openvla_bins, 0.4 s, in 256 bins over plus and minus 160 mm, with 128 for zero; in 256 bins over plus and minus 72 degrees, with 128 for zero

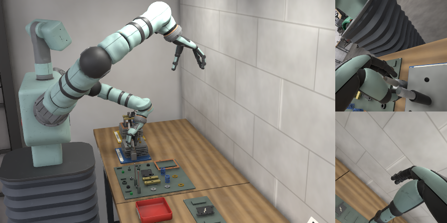R 69 -154 1434, 3 95 31, 97 -10 22, 81, tips 13 -10 103, 18 89 104, 3 90 105. L -172 168 2089, 3 95 30, 52 -27 81, 25, tips 13 -20 104, 20 -58 105, 6 -58 105. Base. Camera 1756, -3 -95 -30

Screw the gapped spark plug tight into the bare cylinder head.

127 128 128 128 128 128 255 128 128 128 128 128 128 128 128 128 127 128 128 126 49 102 79 128 128 128 128 128 128 128 128 128 128 128 128
